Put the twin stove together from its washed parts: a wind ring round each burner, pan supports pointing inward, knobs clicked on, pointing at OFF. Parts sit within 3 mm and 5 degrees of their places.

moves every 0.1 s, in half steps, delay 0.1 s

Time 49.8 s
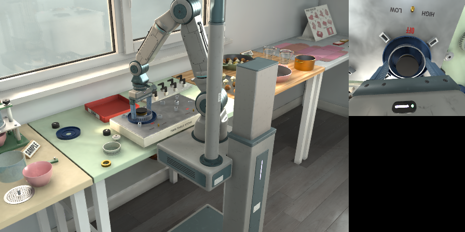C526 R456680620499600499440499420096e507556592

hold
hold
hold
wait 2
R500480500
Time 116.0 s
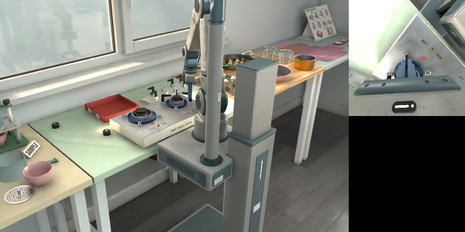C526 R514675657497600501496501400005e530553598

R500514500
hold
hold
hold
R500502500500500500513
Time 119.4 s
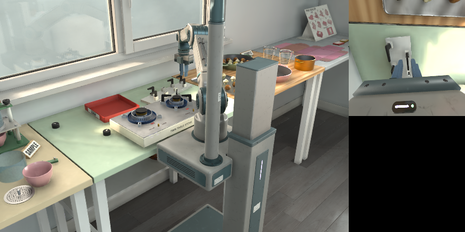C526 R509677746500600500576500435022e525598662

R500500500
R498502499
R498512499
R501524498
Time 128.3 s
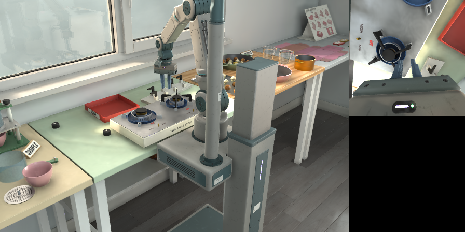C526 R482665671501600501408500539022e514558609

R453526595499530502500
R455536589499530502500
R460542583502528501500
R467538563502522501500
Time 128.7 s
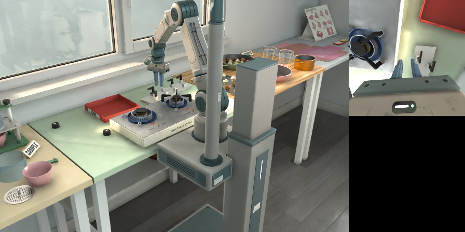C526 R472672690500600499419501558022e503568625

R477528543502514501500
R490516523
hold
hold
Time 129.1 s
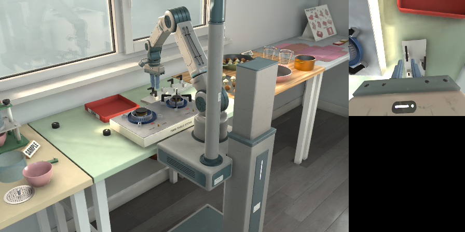C526 R468677698500600500424500565022e500572630

hold
R501512498
R501526498
R501532498
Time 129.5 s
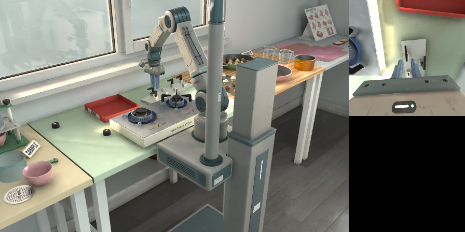C526 R468677698500600500424500565022e500573630

R501530498500502500500
R501530498
R501528498500500500500
R500520500
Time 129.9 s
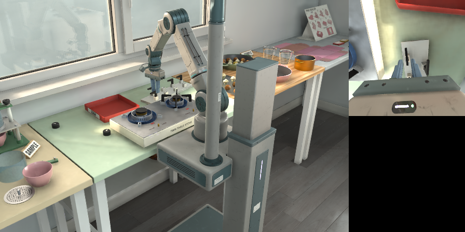C526 R469684698500600500424500565022e498575632

R500512500
hold
hold
R500500500500500500478
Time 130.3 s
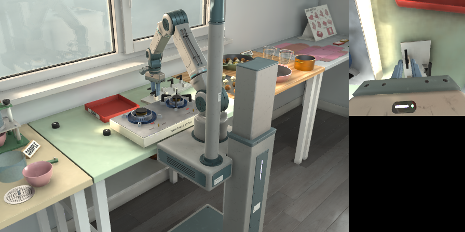C526 R468687698500600500424500565022e498576633

hold
hold
hold
hold
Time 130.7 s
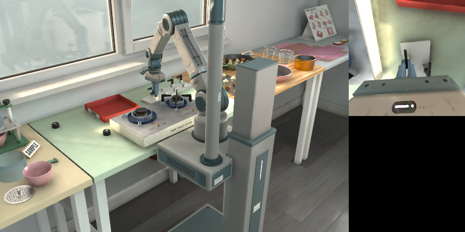C526 R468687698500600500424500565005e498576633

hold
R500480500
R500458500
R498438499
R499432492500498500500
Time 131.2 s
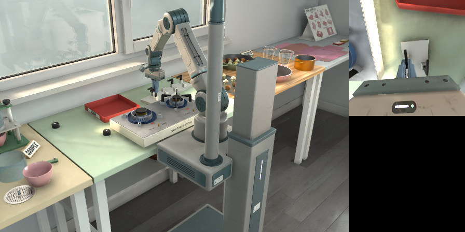C526 R468681698500600500424500565005e498575632

R493436462500488500500
R486446429500476500500
R480458407500468500500
R479468399498466499500
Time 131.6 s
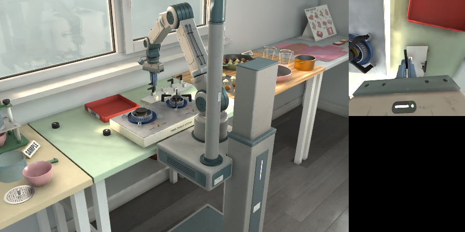C526 R466669688500600501417499556005e502567623

R479476396497466500500
R478482393499466502500
R478490393499464502500
R478498393498464499500
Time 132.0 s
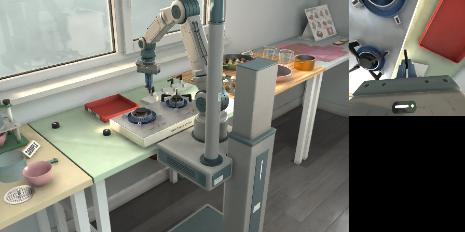C526 R461665663499600500405499531005e509558607

R479508396498464499500
R479516401500466500500
R485520423499474502500
R489520449497484500500
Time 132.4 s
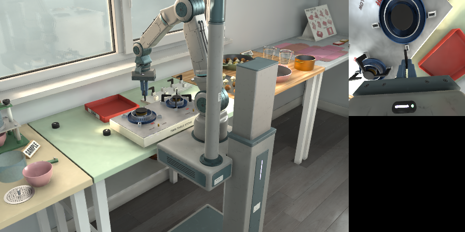C526 R458667645500600500400499509005e511556600

R494512475497492500500
hold
hold
hold
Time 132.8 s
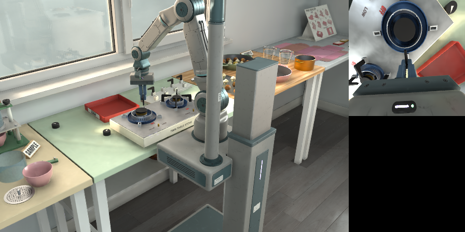C526 R457669640499600499400499504005e511556599

hold
hold
R500512500
R500524500
R500526500
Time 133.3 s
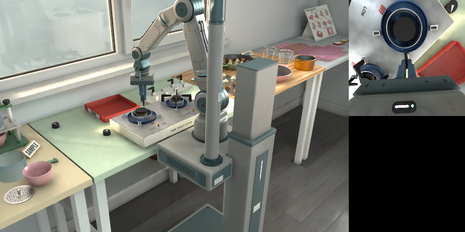C526 R457671640499600499400499504005e511556599

R500520500
R500518500
R500520500
R501514498
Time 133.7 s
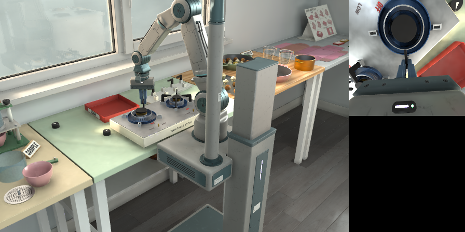C526 R456675640499600499400499504005e508557601

hold
hold
hold
R500500500497500500513
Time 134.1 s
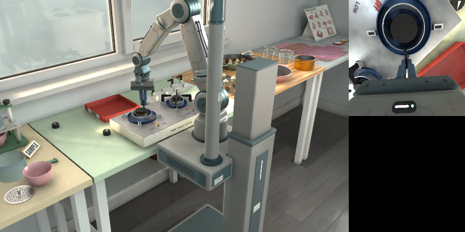C526 R456676640499600499400499504005e507557602

hold
R500500500
hold
hold
hold
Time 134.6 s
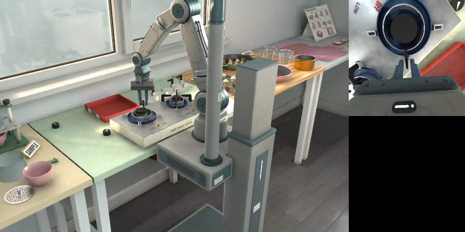C526 R457676640499600498400499504018e507557602

R500480500
R500460503
R507448520500504500500
R513452545501508498500
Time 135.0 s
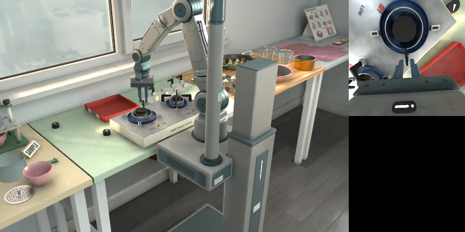C526 R457671640499600498400499504018e509556600

R524466574501514498500
R530480593500518500504
R534490604500518500500
R534494607500518500500
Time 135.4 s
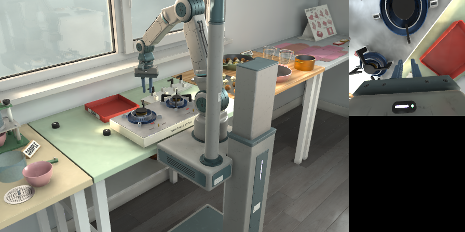C526 R463665659499600499401499516022e511557605

R534496604500520500500
R533500605503520500500
R534502607503518500500
R534504604501518498500
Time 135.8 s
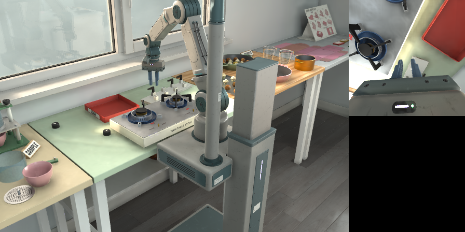C526 R469664678499600499404499528022e509560613

R534506604500518500500
R534510604500518500500
R536510605503520500500
R534512604503520500500
